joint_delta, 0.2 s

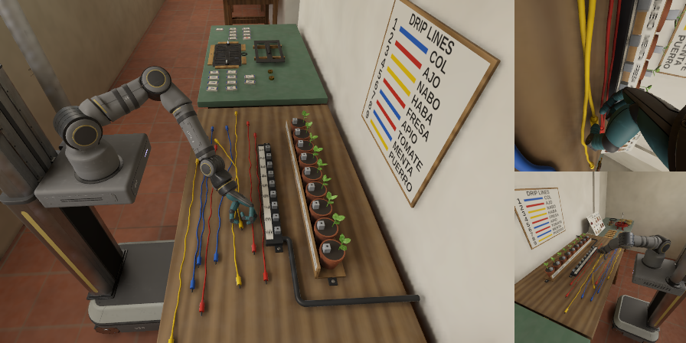R joints -41 73 -50 105 52 -9 -41, 522 -167 828, -8 -76 -64, 100 -5 -8, 12, tips 14 22 90, 14 57 92, 5 36 62. Torso joints 593. Base. Camera 540 -722 1613, 4 71 -70, 100 -6 0

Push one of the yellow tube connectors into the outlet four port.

R504501510504497487504499t500499500i500500499m500500500 B500500500
